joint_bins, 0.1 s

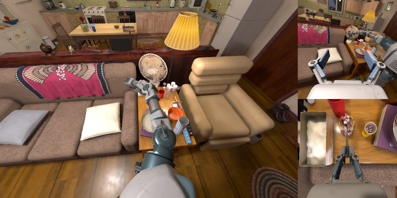R joints 94 66 -123 44 -91 90 134, 343 -751 129, -51 -24 -83, -42 91 0, 8. L joints 57 43 -8 100 -53 78 -26, 476 193 531, 6 -100 -7, -98 -7 17, 96. Torso joints 295. Base. Head -72 50. Camera 63 -76 914, 19 -61 -77, -95 -31 0

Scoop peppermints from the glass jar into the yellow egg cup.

120 124 131 130 119 132 130 0 128 128 128 128 128 128 128 255 128 128 128 128 128 128
